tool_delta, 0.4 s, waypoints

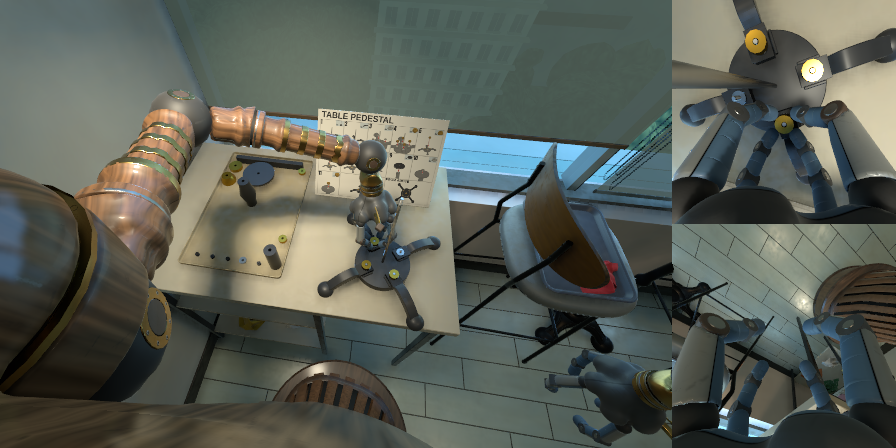R 556 768 30, 0 100 0, -95 0 31, 80, tips 0 -50 179, 50 0 179, 0 50 179, -50 0 179. L 118 770 446, 12 95 -28, -65 -13 -75, 32, tips 0 26 179, 26 0 179, 0 -26 179, -26 0 179. Base. Camera 1702, 0 84 55, 100 0 0

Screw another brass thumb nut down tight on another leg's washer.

R500500500500500500499t500500500i500500500m500500500r500500500 L499500503499500512479t500496500i493500500m500506500r507500500 B500500500
